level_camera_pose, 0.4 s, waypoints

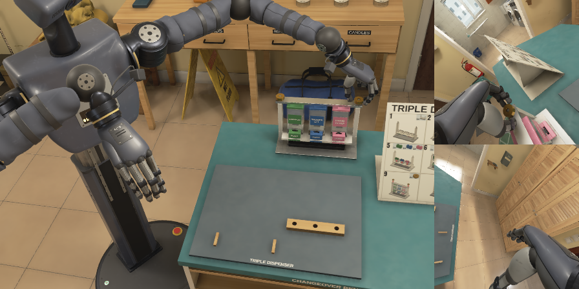R -235 678 625, 0 100 0, 64 0 -77, 96, tips 15 -12 123, 21 106 124, 4 106 125, -13 107 122, -28 104 102. L 332 912 1086, 0 100 0, -96 0 29, 30, tips 15 -24 124, 24 -70 126, 6 -70 125, -10 -41 65, -22 -40 58. Base. Camera 1123, -8 70 71, 99 12 0
R441669406500600500564500423096t500500500i500500500m500500500r500500500l500500500 L583728521500600500404500529030t500500500i500500500m500500500r500500500l500500500 B500500500

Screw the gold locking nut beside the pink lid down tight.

R441670406 L583728521499600500411500454030t501499500r500500501l500501501
